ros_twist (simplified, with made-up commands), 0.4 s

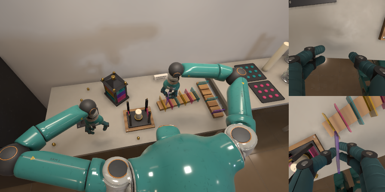R 422 -128 190, 8 -2 -100, -45 -89 -2, 0, tips 0 -7 144, 12 9 146, -12 9 146. L 340 312 123, 0 1 -100, -9 -100 -1, 46, tips 0 32 145, 12 -31 147, -12 -31 147. Base. Camera -83 189 953, 57 -19 -80, -27 -96 3

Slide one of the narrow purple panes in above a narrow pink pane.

right_twist: {linear: {x: -0.023, y: 0.218, z: 0.057}, angular: {x: -0.03, y: -0.04, z: 0.68}}
right_gripper: {position: 0.001}
right_thumb: {thumb_x: 0.000, thumb_y: -0.001, thumb_z: 0.003}
right_index: {index_x: 0.000, index_y: 0.000, index_z: 0.000}
right_middle: {middle_x: 0.000, middle_y: -0.003, middle_z: -0.003}
left_twist: {linear: {x: 0.000, y: 0.000, z: 0.000}, angular: {x: 0.00, y: 0.00, z: 0.00}}
left_gripper: {position: 0.046}
left_thumb: {thumb_x: 0.000, thumb_y: 0.000, thumb_z: 0.000}
left_index: {index_x: 0.000, index_y: 0.000, index_z: 0.000}
left_middle: {middle_x: 0.000, middle_y: 0.000, middle_z: 0.000}
cmd_vel: {linear: {x: 0.000, y: 0.000}, angular: {z: 0.000}}
